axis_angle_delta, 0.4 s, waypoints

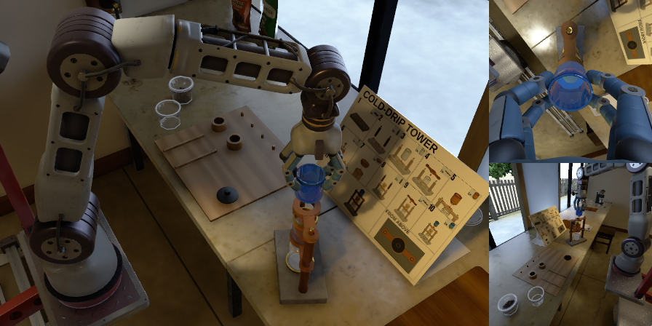R 762 -220 324, 0 1 -100, 87 -50 0, 41, tips 18 -29 146, 18 28 146, -18 28 146, -18 -28 146. Base. Camera 279 -761 1089, 36 60 -71, 85 -52 0

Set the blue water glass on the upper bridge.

position: 0.0 0.1 -1.6; rotation: -0.68 -0.73 0.00 0.6; gripper: 2.7; thumb: 0.0 1.5 -0.4; index: 0.0 -2.2 -0.7; middle: 0.0 -2.2 -0.7; ring: 0.0 2.1 -0.7
base: 0.0 0.0 0.0
